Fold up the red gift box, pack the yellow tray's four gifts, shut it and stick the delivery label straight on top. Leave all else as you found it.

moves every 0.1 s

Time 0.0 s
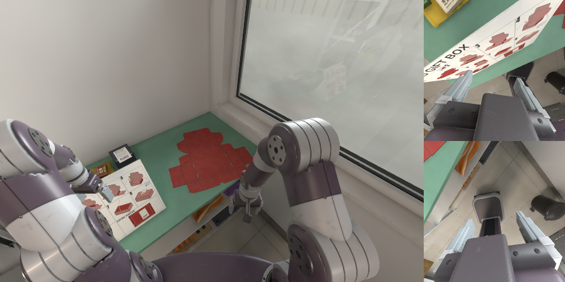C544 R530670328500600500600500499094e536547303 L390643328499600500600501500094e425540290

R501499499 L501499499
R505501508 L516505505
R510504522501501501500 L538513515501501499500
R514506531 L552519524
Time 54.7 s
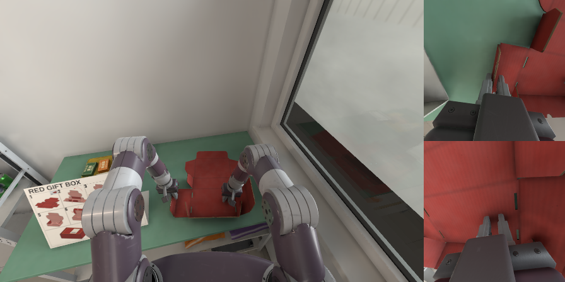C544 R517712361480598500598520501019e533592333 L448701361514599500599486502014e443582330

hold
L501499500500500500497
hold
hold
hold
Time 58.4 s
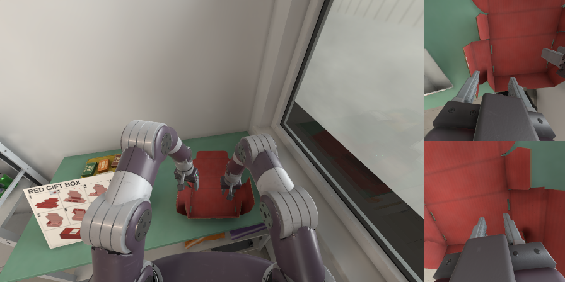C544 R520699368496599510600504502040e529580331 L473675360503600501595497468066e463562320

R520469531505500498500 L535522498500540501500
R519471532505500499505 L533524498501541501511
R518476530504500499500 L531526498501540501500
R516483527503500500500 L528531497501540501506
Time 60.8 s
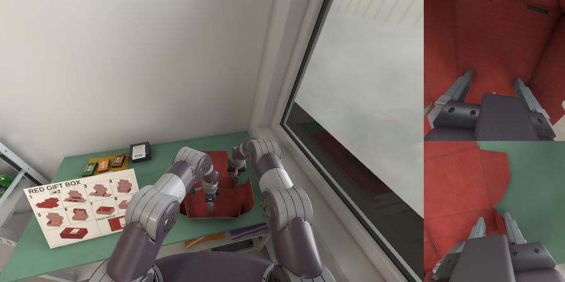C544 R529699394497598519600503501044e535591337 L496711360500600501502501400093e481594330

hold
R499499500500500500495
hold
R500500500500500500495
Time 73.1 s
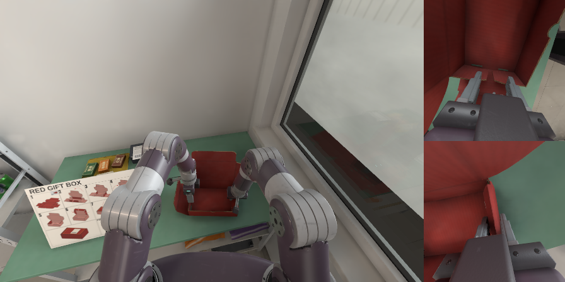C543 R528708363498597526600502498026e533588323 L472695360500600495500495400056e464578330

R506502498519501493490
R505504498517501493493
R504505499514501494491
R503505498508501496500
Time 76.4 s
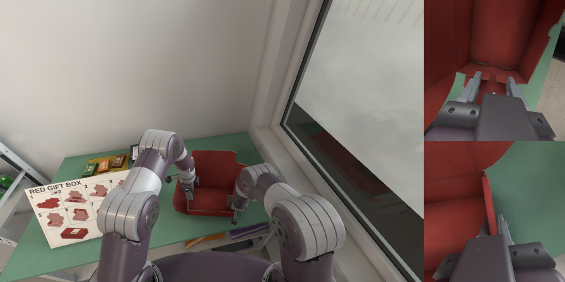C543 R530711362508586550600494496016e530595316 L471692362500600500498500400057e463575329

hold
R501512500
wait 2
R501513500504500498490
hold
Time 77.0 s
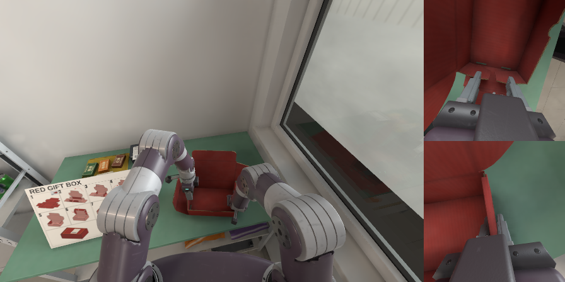C543 R530711363507586550600495495015e530595316 L471692362500600500498500400057e463575329

hold
hold
R501513500503499497509
hold
hold
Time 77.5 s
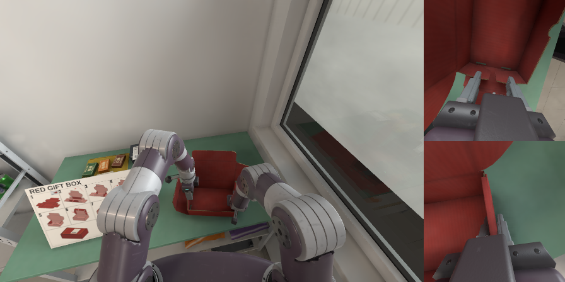C543 R530711363507586550600494495015e530595316 L471692362500600500498500400057e463575329

hold
hold
hold
R501508500 L497491502500478498500
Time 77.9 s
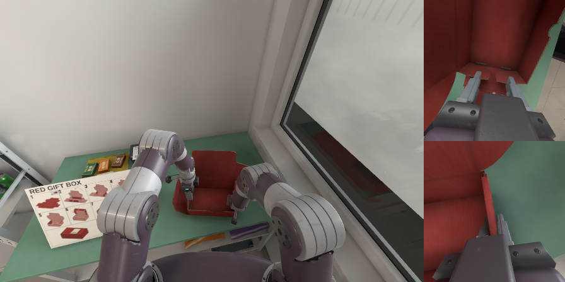C543 R530711363508586550600494496016e530595316 L471692362500600500498500400057e463575329

R501504500 L491482503499456496460
L482476503497446493460
L476475503495445491467
R501504500 L479474504494447491500
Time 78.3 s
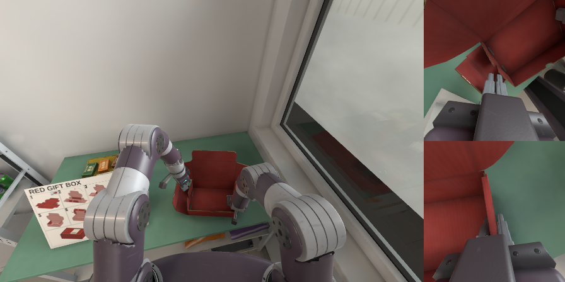C544 R530711362508586550600494496016e530594315 L464683363510599500565493424006e455568326

L485476505492450492494
R501504500504500498500 L483485504493461494500
L477496502494472495500
L472501501494477496500
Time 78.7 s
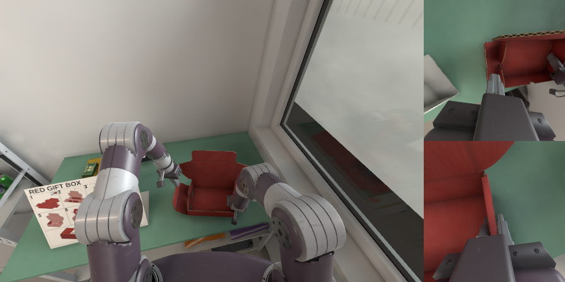C544 R530711362508586550600493496016e529594315 L455676365521598500595480475000e446565324

L472503500495479496500
L480509500497487498500
L488517499499496499500
L497524499500500497500
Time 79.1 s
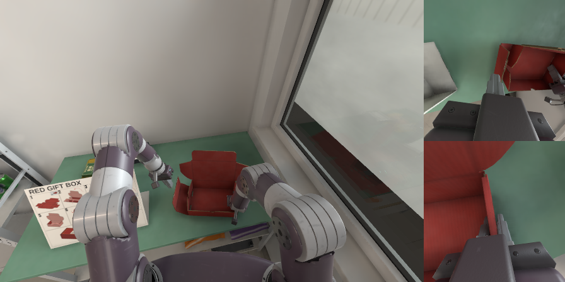C544 R530711362508586550600493496016e530594315 L446682365526597499597474496000e439569326

L505527499500500495500
L522520499500500494500
L536510498500500494500
L538506497
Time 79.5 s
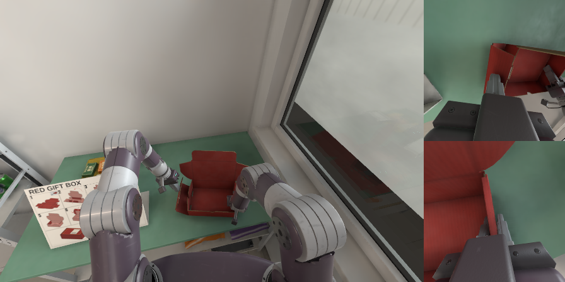C544 R530711362508586550600493496016e530594315 L455689365533594498594467496000e440576329

L532506497501500498515
L522503498501500497500
L514499499500501496523
L515502499500501495500
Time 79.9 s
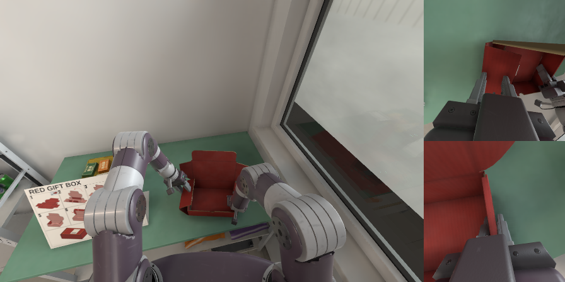C544 R530711362508586550600493496016e530594315 L465690364538593499593462496035e445578330

L519507499500500495520
L516510498500500498500
L513512498500500501516
L515518498
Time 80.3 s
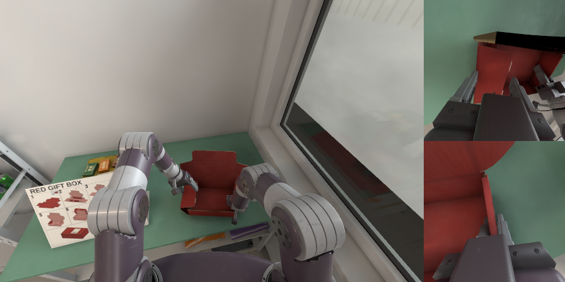C543 R530711363508586551600493496016e530595317 L470691365537593499593463496072e448579332

L519523498499500501490
L519531497499500504500
R501501502499500500500 L501501503500500500506
hold
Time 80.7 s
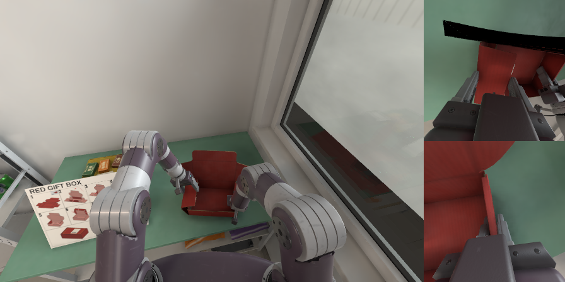C544 R530711362507587549600494495016e530594316 L471691365530595500595470496068e452577331

hold
hold
R501501500502500499500
hold
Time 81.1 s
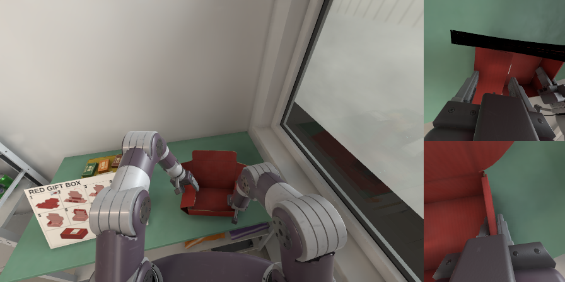C544 R530711362507587549600494495015e530594315 L471691365532595500595468496068e451577330

R501502500 L499501498499500499488
R501504500 L492499497499500502500
R501506500 L486499495499500503519
L490508497499500494500
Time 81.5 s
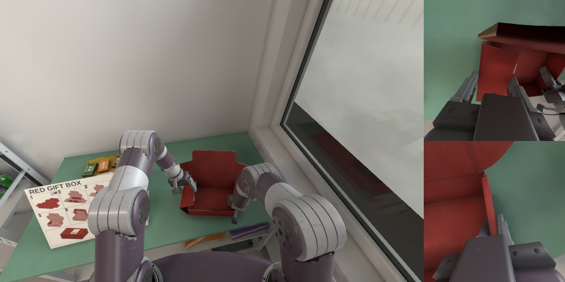C543 R530711363507587550600494495015e530594316 L467691364531595499595469496084e450577331

L499516499499500485522
L510512500500500488500
L521507498500500494481
R501506500501500499507 L528509497499500499500
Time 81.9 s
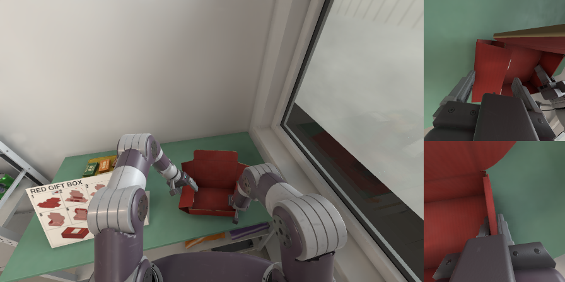C543 R531711363506587549600495495017e532595317 L469692366539592499592461496076e447581333

L530518496499501502478
R502501502500500500500 L502501503500500500500
L497502503499500497515
R500501503
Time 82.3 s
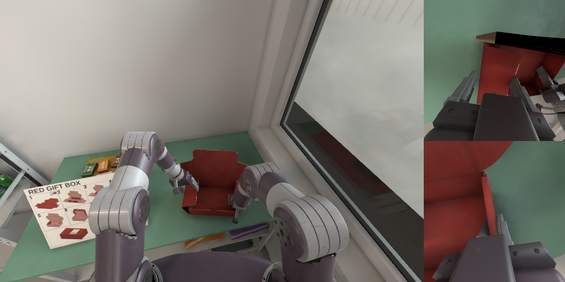C544 R531711362506587549600496495015e531594315 L470692365534594498594466496077e449578330

hold
hold
hold
hold
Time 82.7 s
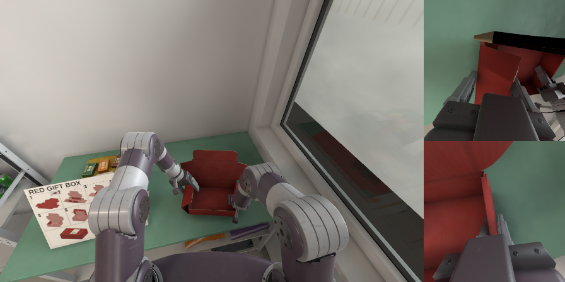C544 R531711362506587549600496495015e532594315 L470692365536593499593464496077e449579331

hold
hold
hold
hold
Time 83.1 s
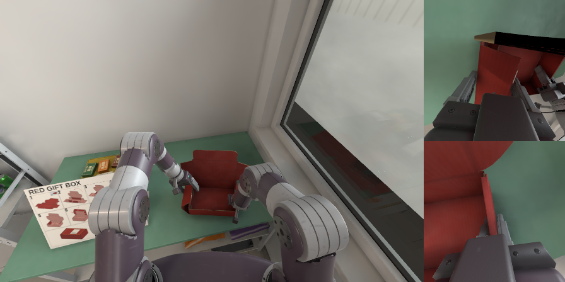C544 R531711362506587549600496495015e531594315 L470692365536593499593464496077e449579331

R500503499 L502505498500500499479
R500505499 L504508496500501498500
L507504497500501494508
L511501496500501489521
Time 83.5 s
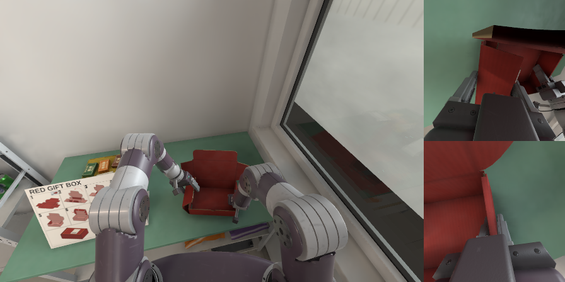C543 R531711363506587549600496495015e532594316 L472693365541591498591459496088e449580332

L514498497500501486500
R500505499501500499500 L512492500500500486504
L510492499500500486500
L508493499500500487500
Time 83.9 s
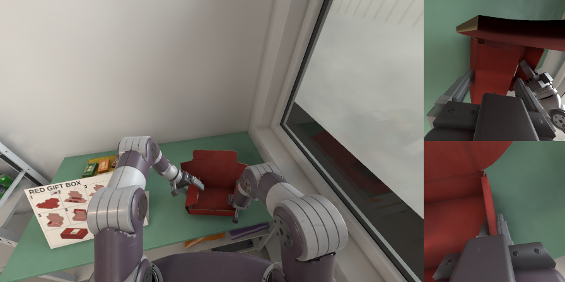C544 R531711363506587548600496495015e532594316 L477690364558581498581442496094e445583332

L505496500500500492500
L502498500
hold
hold
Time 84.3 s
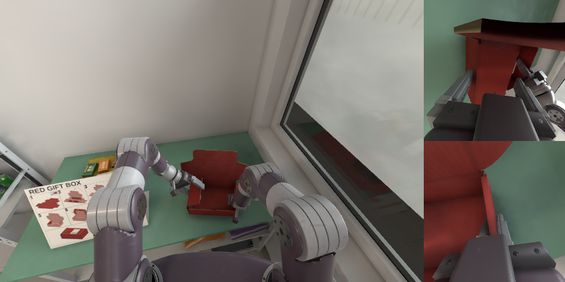C544 R531711362506587548600496495015e532594316 L477690364562579498578438496094e444585332

L499498499500500493500
L496498499499500488500
L494502500499500491500
L494507500500500499482
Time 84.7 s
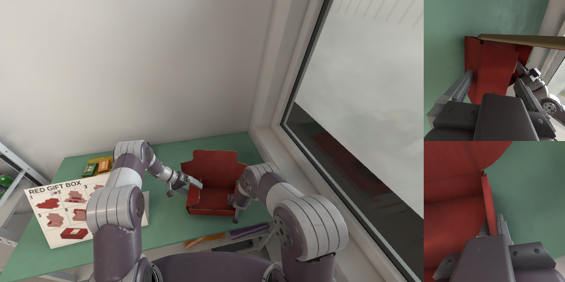C544 R531711362505587548600496495015e532594316 L476690364570571497571430496092e440589333

L496512499501500511500
L498514498501500521483
L500515498501500528500
L502515499501500530493
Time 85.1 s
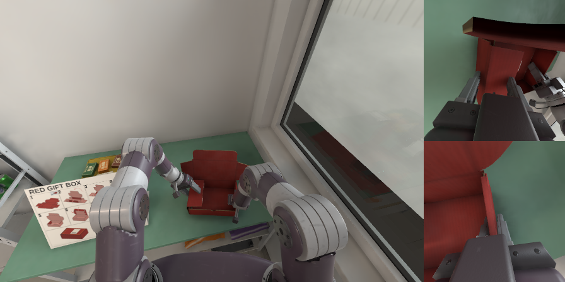C544 R531711363505587548600496495015e532594316 L475696364545589498589455496053e447585333

L502514501502500523500
L501514501501500515500
L497518500501500514500
L495519500502500515485
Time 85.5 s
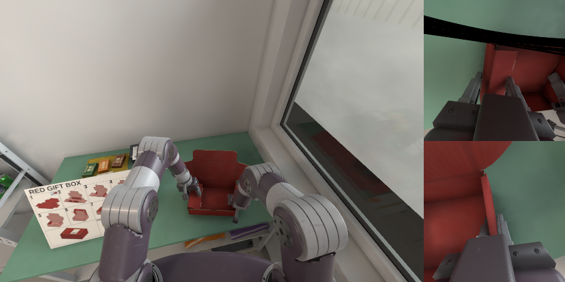C544 R531711362506587548600496495015e531594316 L474704364521598500598479495041e457586334

L494515499509499515500
L494509500516499513489
L494502500519499510500
L493500499520499508492
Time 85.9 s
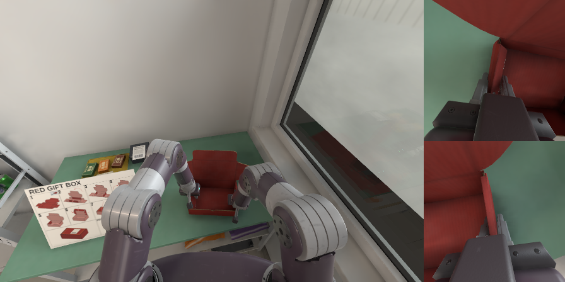C544 R530711363506588548600496495015e531594316 L472707365505597522600496495025e464586331

L492501498521499507493e508506476
L494501498521499507490e511507487
Re499505501 L495503499519499506493e511512492
L495505498515499506490
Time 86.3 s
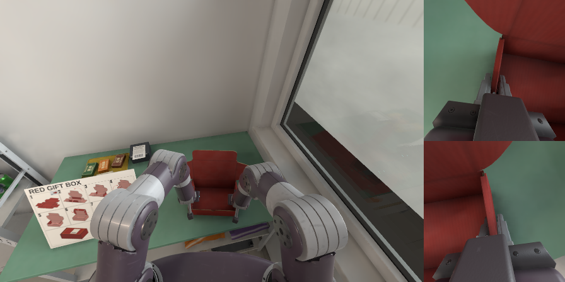C544 R531711362505588548600496496015e532593316 L471706365497587549600505497018e467588323

L497505497509499504500
L498504497504499503492
hold
hold
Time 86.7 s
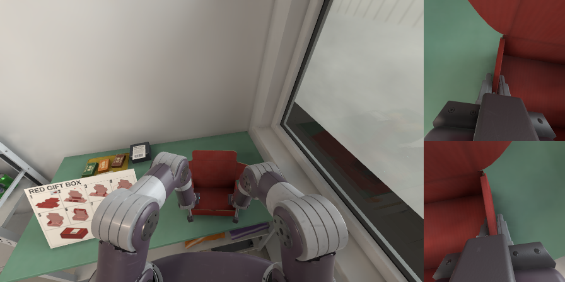C544 R531711363505588548600496496015e532594316 L470706365496584554600506497015e469590322

L499504498500499502494
hold
hold
hold
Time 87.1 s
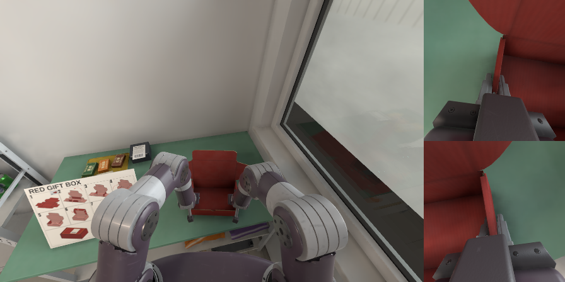C543 R531711363505588548600496496015e532594316 L470706365496584554600506498014e469590322

hold
L499506498
L499508498
L500511498
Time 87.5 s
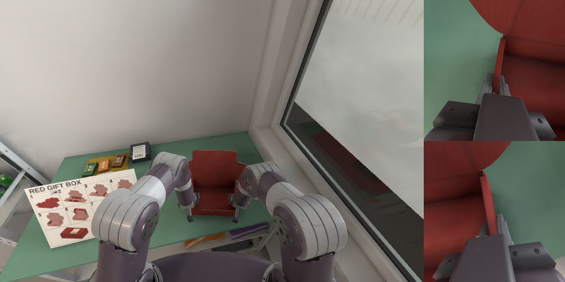C543 R531711363505588548600496496015e532594317 L470706366496584554600506498014e468591322

L500513498500500502509
L499515498
L499513498
L500511499501499502500
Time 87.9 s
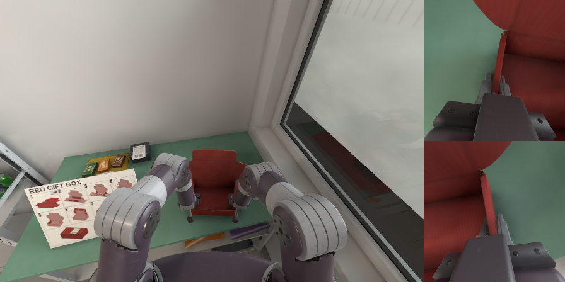C543 R530711363505588548600496496015e532594317 L470709365496585553600506498016e469592323

L500512499
hold
L500510499502501501506
hold
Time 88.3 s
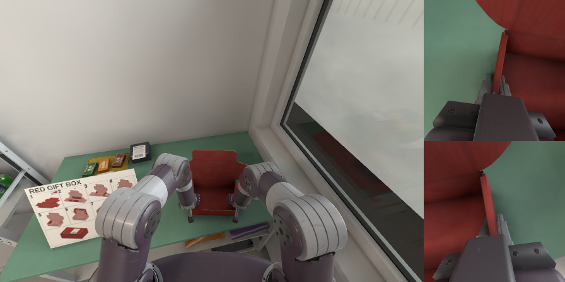C543 R530711363505588548600496496015e532594317 L470709365495585552600506498016e469593323

hold
hold
hold
hold
L500510500
